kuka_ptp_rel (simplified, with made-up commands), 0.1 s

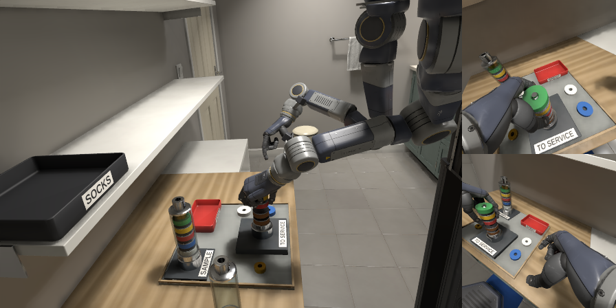R joints 37 0 4 103 43 -94 -38, 375 -267 181, -9 41 -91, 98 21 0, 44, tips 15 7 125, 16 87 126, 6 44 74, -10 40 66, -21 39 60. L joints -101 46 113 97 -9 -48 -19, 425 -27 143, 0 -38 -93, -100 0 0, 41, tips 15 -17 124, 24 -73 125, 7 -74 125, -10 -42 56, -22 -42 51. Torso joints 756. Base. Camera 346 735 632, 18 -90 -40, -98 -15 -10

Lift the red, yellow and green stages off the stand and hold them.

R: PTP_REL {A1 -0.01, A2 -0.02, A3 -0.01, A4 0.05, A5 -0.01, A6 0.00, A7 0.03}
L: PTP_REL {A1 0.52, A2 1.60, A3 -1.04, A4 2.05, A5 -1.74, A6 -1.84, A7 0.02}
L: GRIP(25.8)
L: SET_thumb({thumb_x -0.2, thumb_y 3.5, thumb_z 1.0})
L: SET_index({index_x 0.7, index_y -1.8, index_z 0.0})
L: SET_middle({middle_x -0.3, middle_y -1.9, middle_z 0.5})
